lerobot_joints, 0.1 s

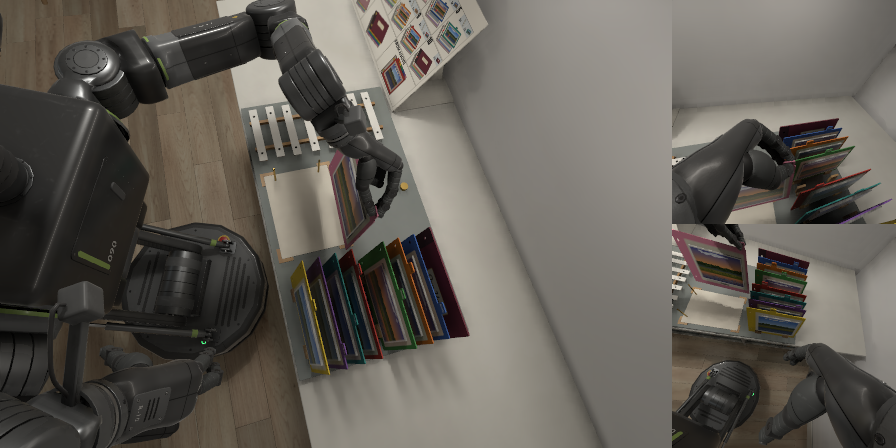R joints 131 64 -72 130 127 -102 84, 251 -189 1104, -43 22 -88, 90 -1 -44, 96, tips 15 -12 123, 23 106 124, 6 106 125, -10 40 66, -22 39 60. L joints 89 40 -57 113 65 -83 105, 525 65 1056, 10 -67 -73, -92 -34 18, 0, tips 15 -40 124, 23 -52 125, 5 -53 125, -10 -42 56, -22 -42 51. Torso joints 214. Base. Camera 426 -155 1592, 6 33 -94, 99 8 9
{"right_j1.pos": 131.3, "right_j2.pos": 64.1, "right_j3.pos": -72.2, "right_j4.pos": 130.4, "right_j5.pos": 126.8, "right_j6.pos": -101.6, "right_j7.pos": 83.6, "right_grip.pos": 100, "right_thumb_x.pos": 15.1, "right_thumb_y.pos": -12.3, "right_thumb_z.pos": 123.0, "right_index_x.pos": 23.3, "right_index_y.pos": 105.6, "right_index_z.pos": 124.3, "right_middle_x.pos": 5.9, "right_middle_y.pos": 106.3, "right_middle_z.pos": 125.3, "right_ring_x.pos": -9.8, "right_ring_y.pos": 40.4, "right_ring_z.pos": 66.0, "right_little_x.pos": -21.5, "right_little_y.pos": 38.6, "right_little_z.pos": 60.1, "left_j1.pos": 89.3, "left_j2.pos": 39.7, "left_j3.pos": -57.0, "left_j4.pos": 113.1, "left_j5.pos": 64.6, "left_j6.pos": -83.4, "left_j7.pos": 105.0, "left_grip.pos": 0, "left_thumb_x.pos": 14.5, "left_thumb_y.pos": -40.2, "left_thumb_z.pos": 123.9, "left_index_x.pos": 23.0, "left_index_y.pos": -51.7, "left_index_z.pos": 125.3, "left_middle_x.pos": 5.3, "left_middle_y.pos": -52.5, "left_middle_z.pos": 125.4, "left_ring_x.pos": -10.5, "left_ring_y.pos": -42.3, "left_ring_z.pos": 55.9, "left_little_x.pos": -22.1, "left_little_y.pos": -41.8, "left_little_z.pos": 50.6, "t1.pos": 214.0, "forward.pos": 0.0, "left.pos": 0.0, "turn_left.pos": 0.0}

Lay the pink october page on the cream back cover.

{"right_j1.pos": 131.3, "right_j2.pos": 64.0, "right_j3.pos": -72.2, "right_j4.pos": 130.4, "right_j5.pos": 126.8, "right_j6.pos": -101.6, "right_j7.pos": 83.6, "right_grip.pos": 100, "right_thumb_x.pos": 14.9, "right_thumb_y.pos": -12.0, "right_thumb_z.pos": 123.1, "right_index_x.pos": 23.3, "right_index_y.pos": 105.6, "right_index_z.pos": 124.3, "right_middle_x.pos": 5.4, "right_middle_y.pos": 106.3, "right_middle_z.pos": 125.3, "right_ring_x.pos": -9.9, "right_ring_y.pos": 40.4, "right_ring_z.pos": 66.5, "right_little_x.pos": -20.9, "right_little_y.pos": 38.4, "right_little_z.pos": 60.4, "left_j1.pos": 89.7, "left_j2.pos": 40.1, "left_j3.pos": -55.2, "left_j4.pos": 107.3, "left_j5.pos": 72.5, "left_j6.pos": -85.6, "left_j7.pos": 102.0, "left_grip.pos": 0, "left_thumb_x.pos": 17.1, "left_thumb_y.pos": -58.2, "left_thumb_z.pos": 116.9, "left_index_x.pos": 21.6, "left_index_y.pos": -43.8, "left_index_z.pos": 122.2, "left_middle_x.pos": 5.3, "left_middle_y.pos": -44.0, "left_middle_z.pos": 120.8, "left_ring_x.pos": -10.7, "left_ring_y.pos": -42.5, "left_ring_z.pos": 55.8, "left_little_x.pos": -21.5, "left_little_y.pos": -41.4, "left_little_z.pos": 50.8, "t1.pos": 214.0, "forward.pos": 0.0, "left.pos": 0.0, "turn_left.pos": 0.0}
